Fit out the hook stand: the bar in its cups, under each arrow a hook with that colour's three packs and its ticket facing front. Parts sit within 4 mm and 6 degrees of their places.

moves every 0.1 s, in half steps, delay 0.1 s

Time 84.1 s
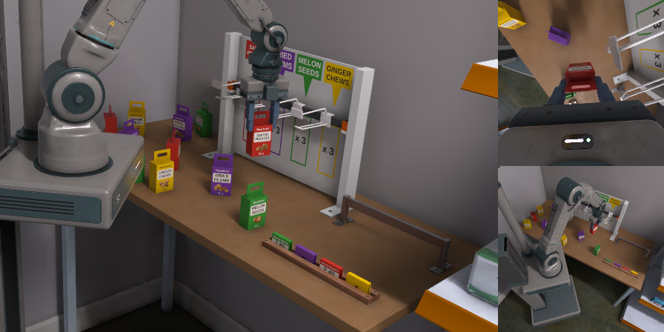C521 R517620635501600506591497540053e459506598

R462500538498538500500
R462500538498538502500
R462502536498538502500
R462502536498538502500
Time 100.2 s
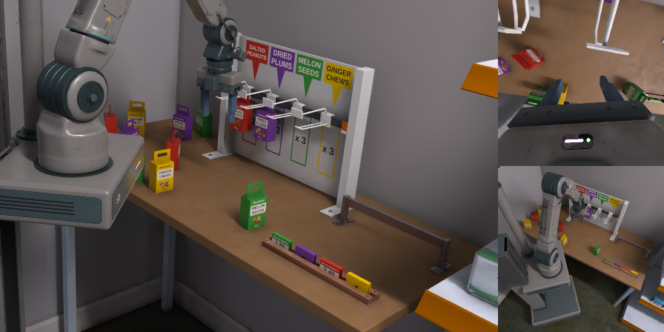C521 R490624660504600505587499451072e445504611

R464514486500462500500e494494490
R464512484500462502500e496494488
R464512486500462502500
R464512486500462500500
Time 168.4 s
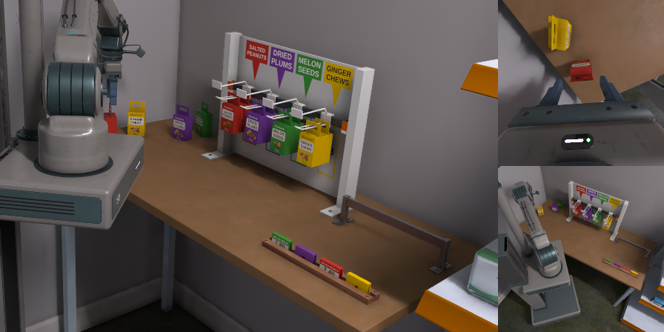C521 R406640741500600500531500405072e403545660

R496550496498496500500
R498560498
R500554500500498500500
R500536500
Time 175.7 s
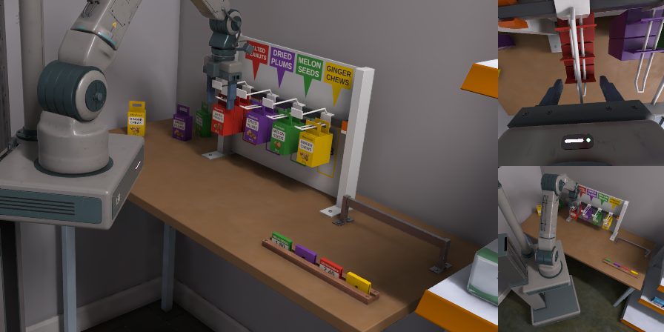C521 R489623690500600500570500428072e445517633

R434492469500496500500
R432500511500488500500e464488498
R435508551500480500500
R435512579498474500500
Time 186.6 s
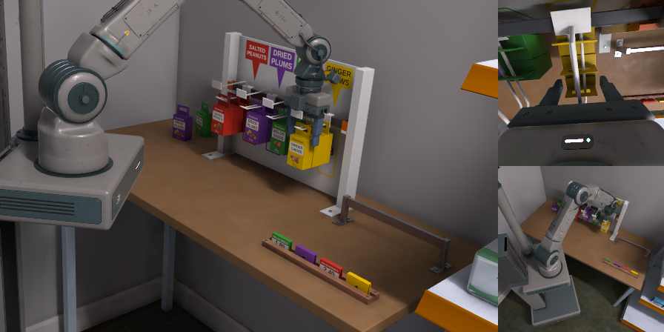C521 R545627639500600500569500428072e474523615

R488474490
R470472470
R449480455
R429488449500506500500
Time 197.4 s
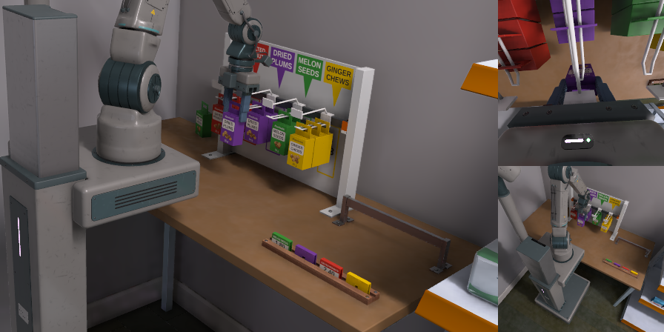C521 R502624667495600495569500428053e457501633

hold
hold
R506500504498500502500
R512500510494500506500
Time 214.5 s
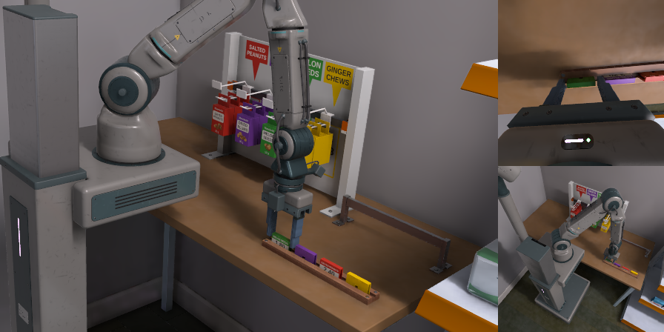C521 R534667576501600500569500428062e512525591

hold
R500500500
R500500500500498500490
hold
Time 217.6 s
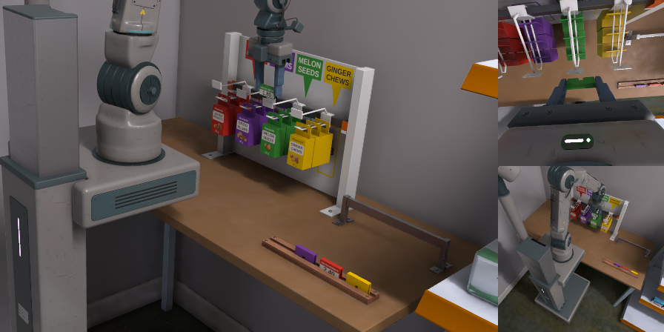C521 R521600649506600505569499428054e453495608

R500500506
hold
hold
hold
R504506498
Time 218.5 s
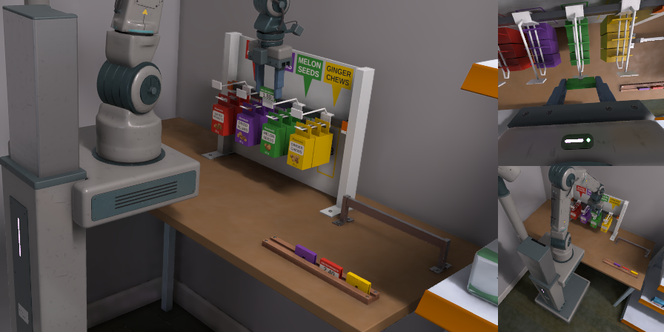C521 R522603651506600506569500428054e455495611

R500522502
R502524502
R502522500
R500512500
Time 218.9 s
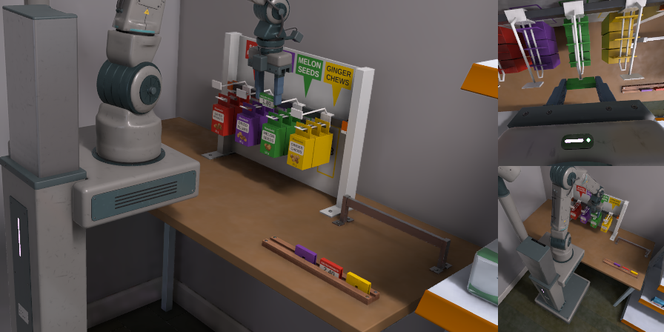C521 R522607652506600506569500428054e457496614

R500504500
hold
hold
R500500500500500500511
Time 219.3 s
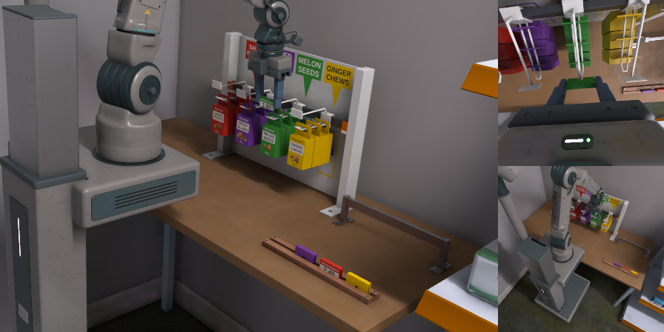C521 R522609652506600506569500428054e458496615

hold
hold
hold
hold
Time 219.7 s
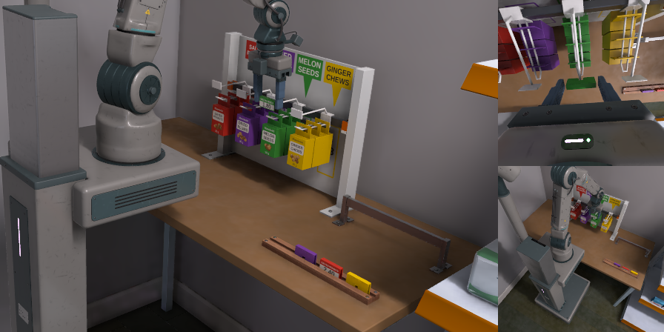C521 R522609652506600506569500428065e458496615

hold
hold
hold
R492492492
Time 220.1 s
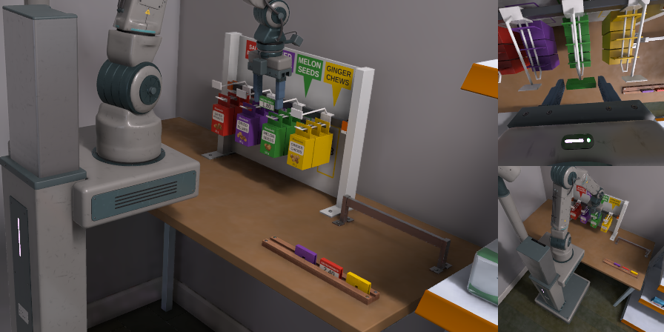C521 R522609652506600506569500428065e458496615

R480486482500500500497
R464486464500502500500
R455492453500504500500
R471500454500512500500
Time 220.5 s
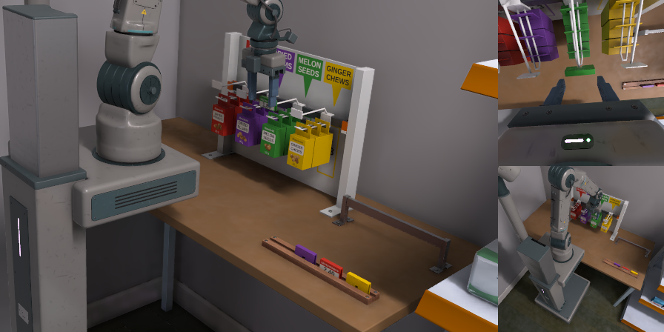C521 R516606645507600506568500427062e452494606

R492510460500522502500
R508518462500534502500
R517524456500546502500
R521530446502556502500
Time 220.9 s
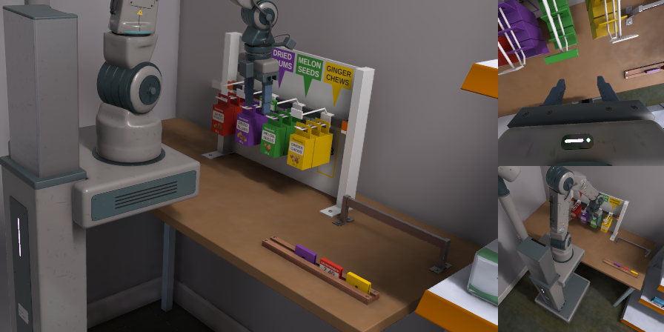C521 R516609637507600505553501415062e451494604

R525534442502562502500
R525534438500566502500
R525534436500566502500
R525534436502566502500
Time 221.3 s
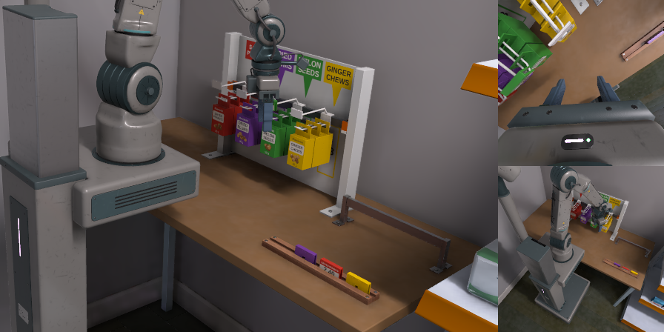C521 R521616625507600503509502400062e456495607

R525536436502566502500
R525536436500566502500
R525534436500566502500
R525534436502566502500
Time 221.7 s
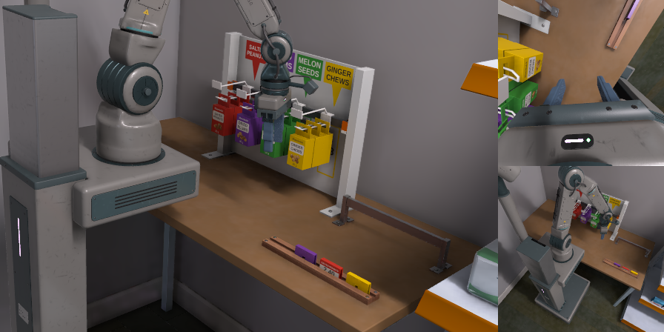C521 R526624611506600501460503408062e465497613

R525536436502566502500
R525536436500566502500
R525534438500566500500
R523534438500566500500
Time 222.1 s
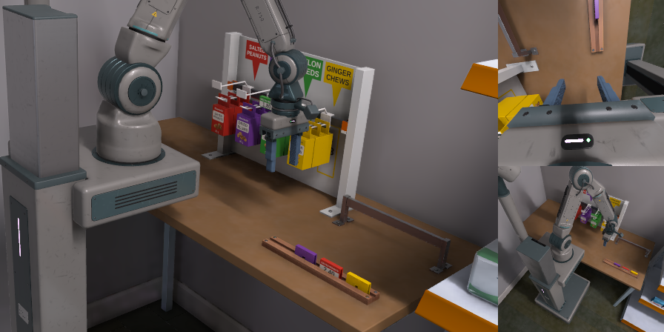C521 R532632597504600500421503439062e478502616

R523536436502566502500
R525536436502566502500
R525534438502566502500e566542503
R523534438500566502500
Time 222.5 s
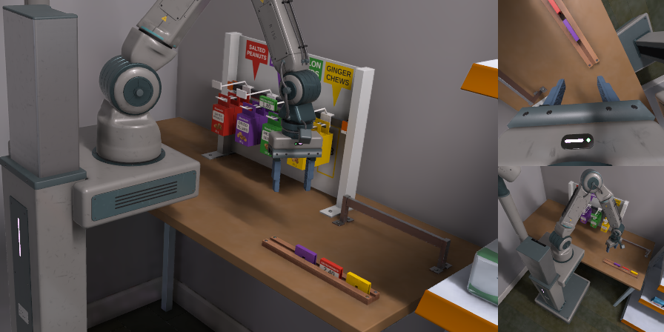C521 R538640582502600500400502490062e495512617

R525536438500566502500
R525536438502566502500
R523534438502564500500
R519534448500558500500
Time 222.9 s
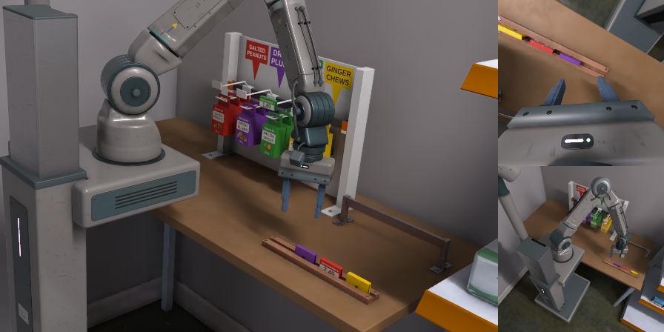C521 R543648568500600501408500539062e509523615

R516534462500550500500
R510538476500542500500
R504538488500536500500
R502532496500524500500
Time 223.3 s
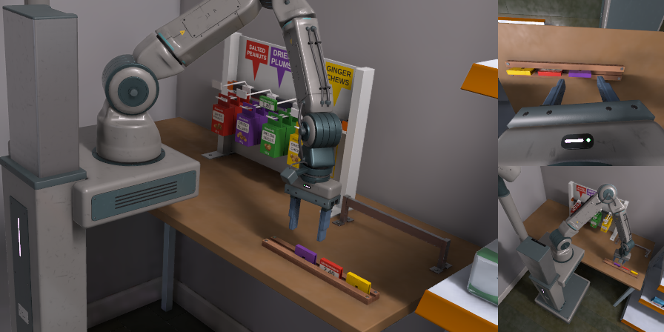C521 R545655563500600501423499564062e516530613

R500520500500514500500
R500510500
hold
hold
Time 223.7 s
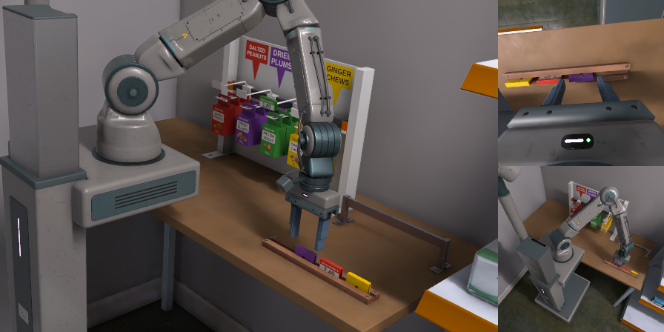C521 R545659562499600501430499571062e519534613

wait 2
R502508502500502498500
R504518504
R502528502
R502534500
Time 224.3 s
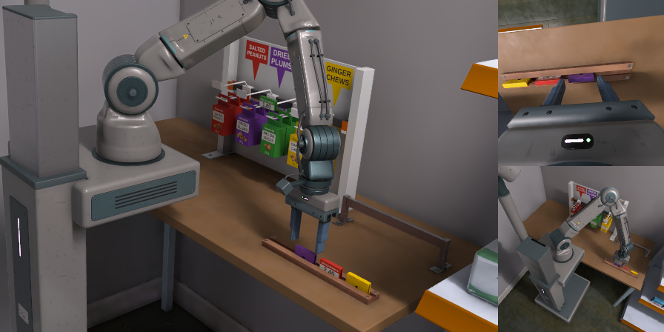C521 R546662563500600501431499572062e520535612

R502532500
R502524502
hold
R498504500
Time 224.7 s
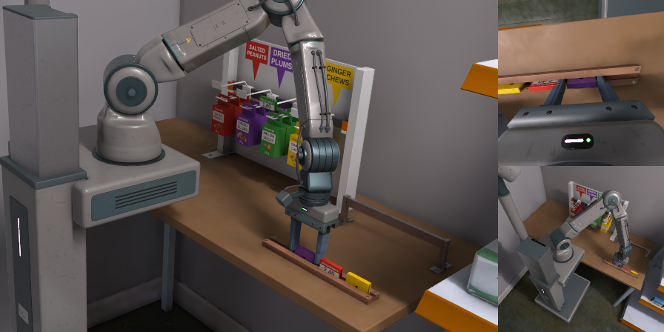C521 R546668563500600501430499572062e522539610

hold
R500500500500500500490
hold
hold
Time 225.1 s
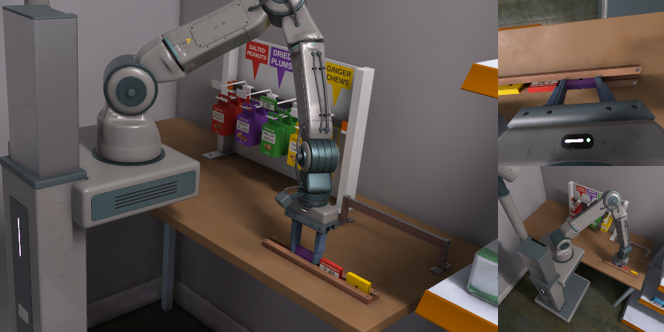C521 R546668563500600501430499572053e523539610

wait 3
R500484500
R500468500
R498448504500498500500
R496434508500494500500
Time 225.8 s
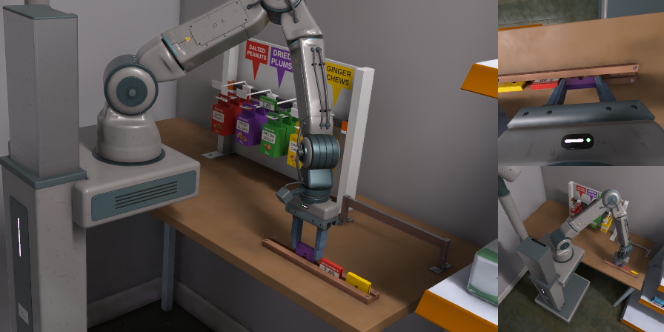C521 R546663563500600501430499572054e520535612

R492442518500484500500
R486460528498474500500
R480468540498460500500
R477466550498450500500
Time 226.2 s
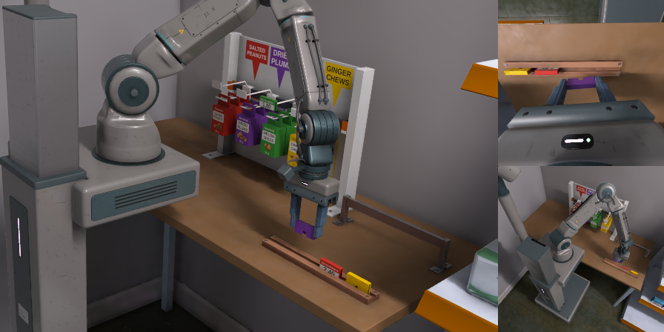C521 R544652568501600500421500561054e511525616

R473460560498442498500
R471458566498436498500
R469456570498434498500
R469456570498434500500
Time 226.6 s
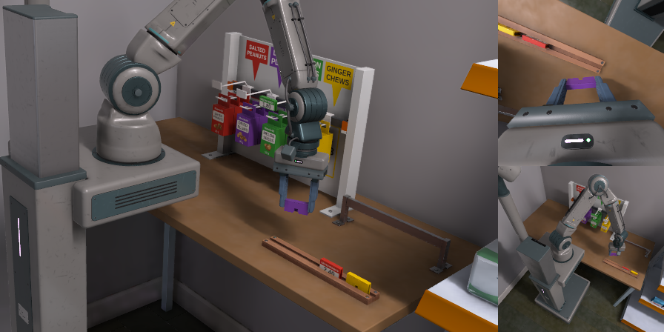C521 R539645579502600499404503526054e501516619

R469456570500434500500
R469456570500434498500
R469454570498434498500
R469454570498434498500
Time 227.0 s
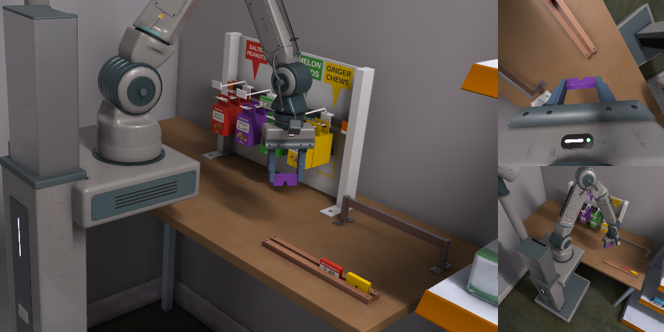C521 R532635594504600500403504477054e484506620

R469456570498434500500
R469456570498434500500
R469456570498434498500
R469456570500434498500
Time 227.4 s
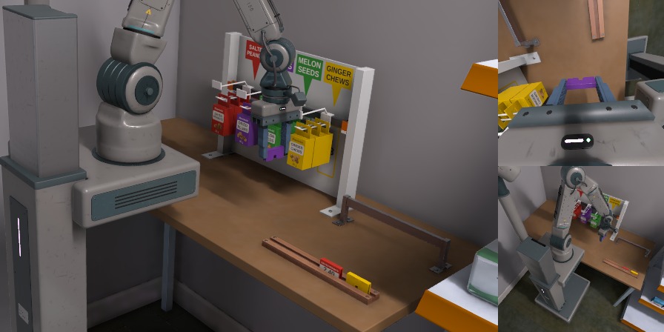C521 R524624611506600500430504429054e463497615

R469456570500434500500
R469456572498434500500
R469456572498434498500
R467456570498434498500
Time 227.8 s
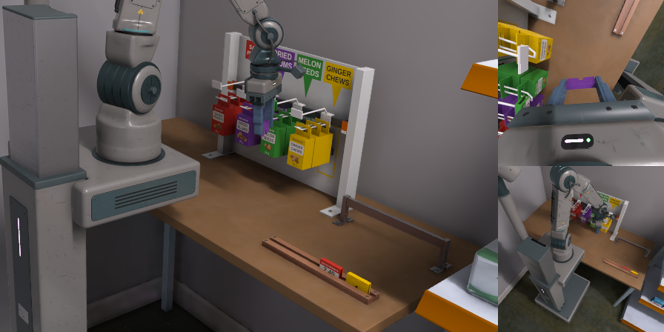C521 R519616624507600502467504406054e455495607

R467456570500434498500
R469456570500434498500
R469456570498436500500
R471458570498438500500
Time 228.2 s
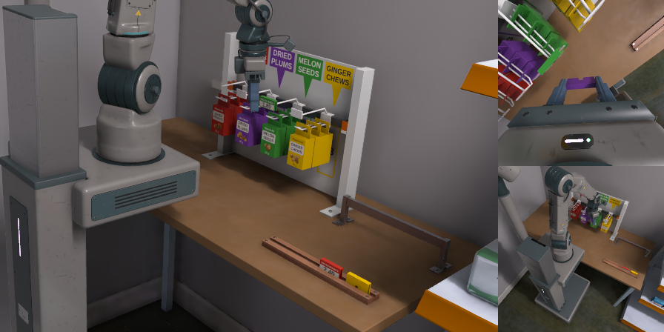C521 R512606640508600504516503401054e449494599

R475468570498444498500
R481480572498452498500
R487496580500462498500
R493508586500468500500
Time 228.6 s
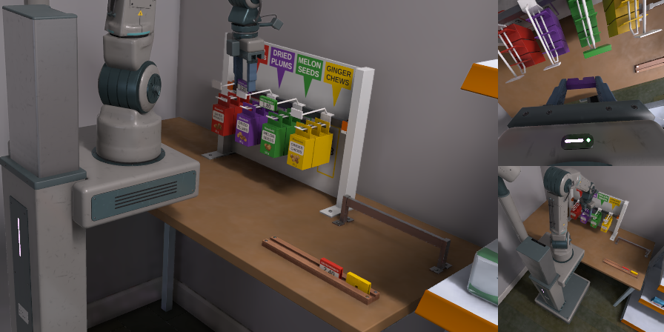C521 R506598657507600505558500418054e449494604

R497510568500478500500
R499508544500488500500
R500502518500494500500
hold
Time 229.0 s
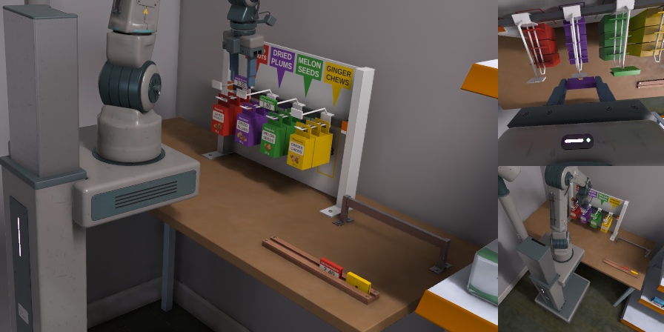C521 R505600669506600505568500427054e450495612

R500500500
hold
hold
R498506498
R498514496500502500500
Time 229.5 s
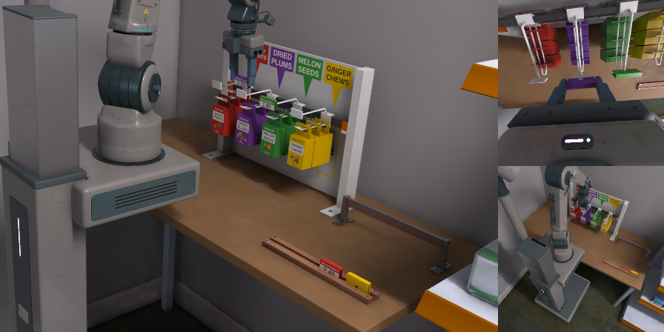C521 R505601670506600506569500428054e451495613

R498516498
R500516500
R502520500
R502522500
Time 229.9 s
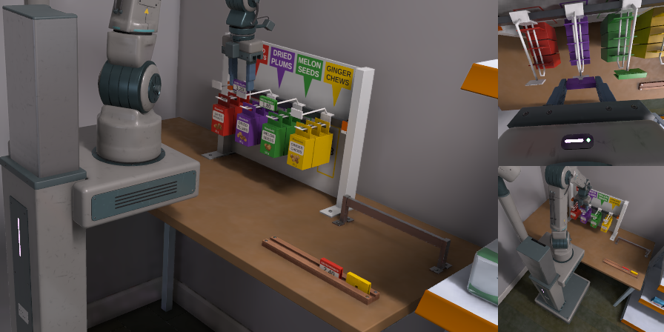C521 R505605670506600505569500427054e451495615

R502522500
R500520500
R500512502
R500504500
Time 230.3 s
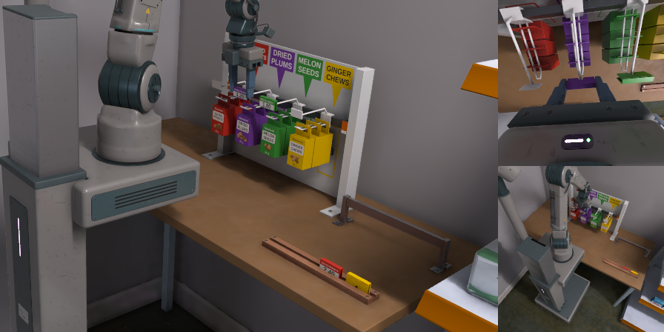C521 R505609670506600505569500427054e452496618

hold
hold
hold
R500500500500500500511
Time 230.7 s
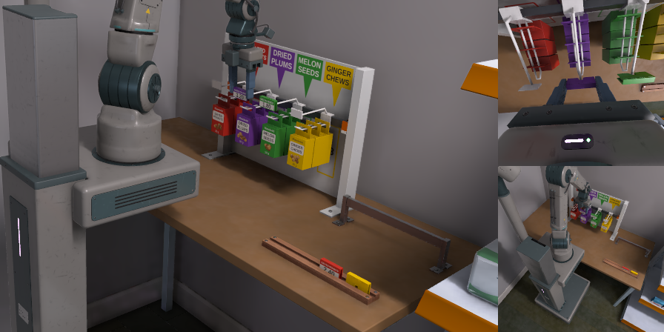C521 R505609670506600506569500427054e452496618

hold
hold
hold
hold
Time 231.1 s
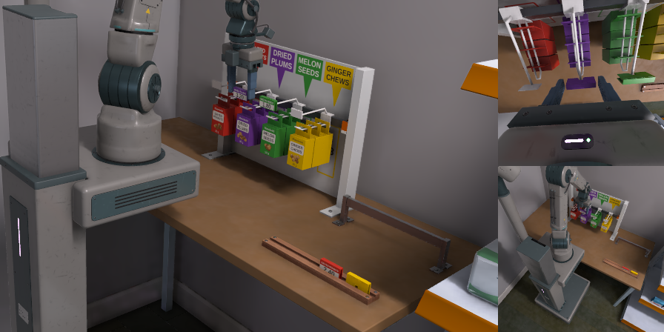C521 R505609670506600506569500427065e452496618

R492494492
R480486480500500500497
R466486462
R461494446
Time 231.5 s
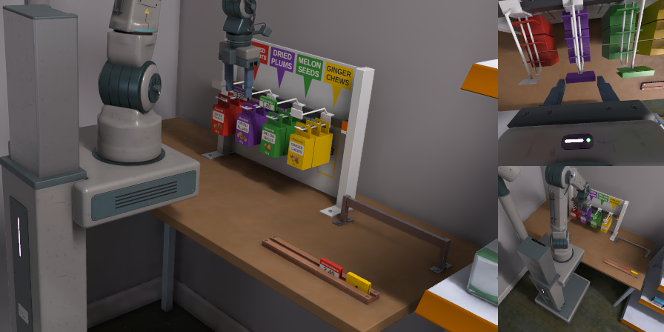C521 R502607667507600506569500427062e451495614

R485508432
R515520424498500500500
R539530418498500502500
R547534413498500502500
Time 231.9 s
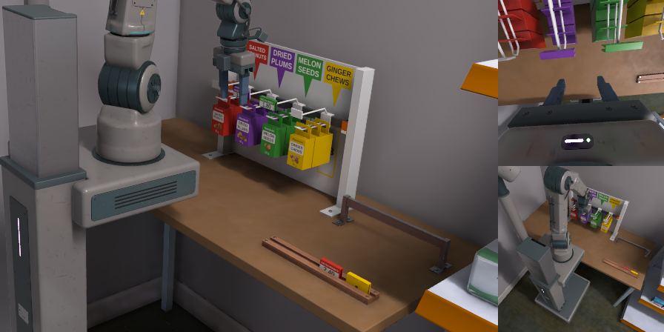C521 R501609652506600505569499427062e449494604

R551536411
R551536411498500500500
R551536409
R551536409498500502500e541510544
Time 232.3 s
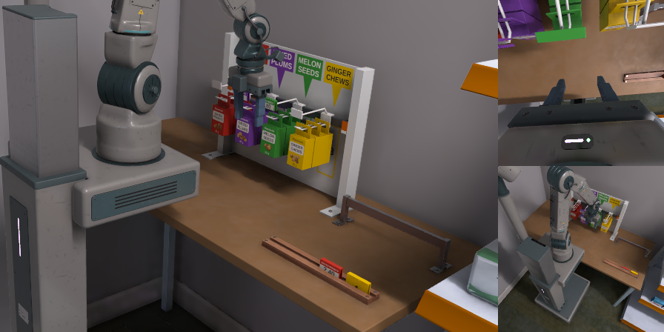C521 R512617633505600505569500427062e452495606

R551536409
R553536411496498500500
R551536409
R551536409498500500500
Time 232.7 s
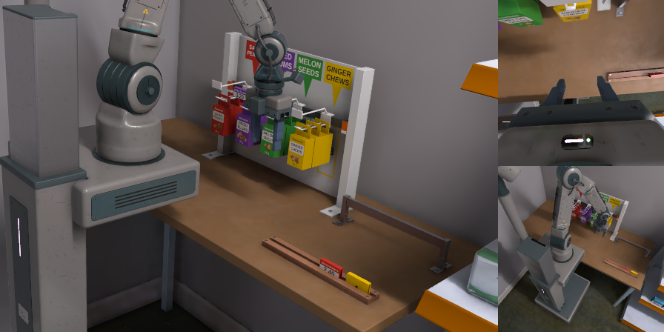C521 R523625614504600504569500428062e463497615

R551536409498500502500
R551536411
R551536411
R549536409498500500500e580540481
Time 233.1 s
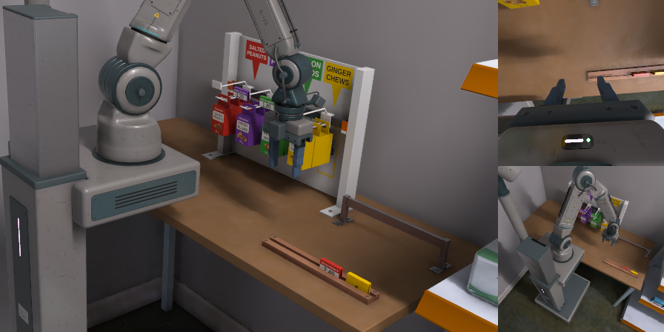C521 R534633594503600503569500428062e481503615

R549536409498500502500e578542477
R551536411
R551536411498500500500
R551536411498500500500
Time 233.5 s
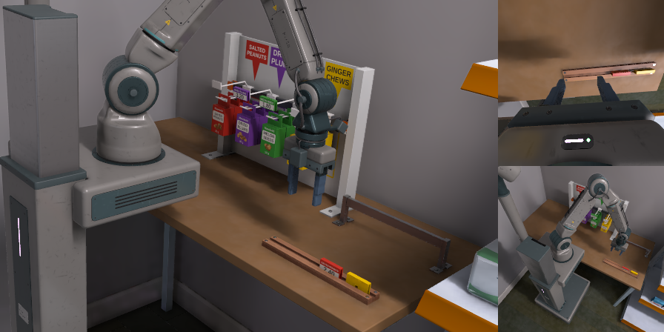C521 R546642572501600502569501428062e502515606

R551536411498500500500
R549538413498500500500
R543546423498500500500
R533552442
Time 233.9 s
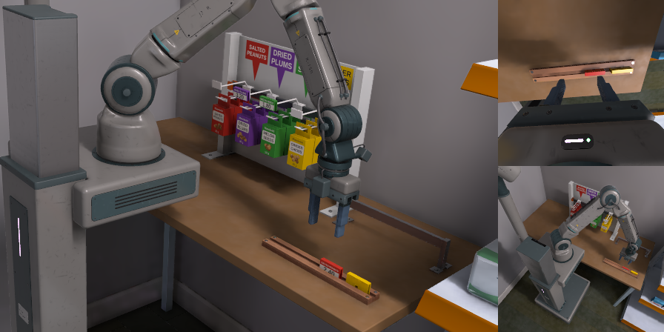C521 R555649556501600501569500428062e512523598

R520548468e536544478
R506536488e522530494
R500518500e510514498
R500504500e502504498
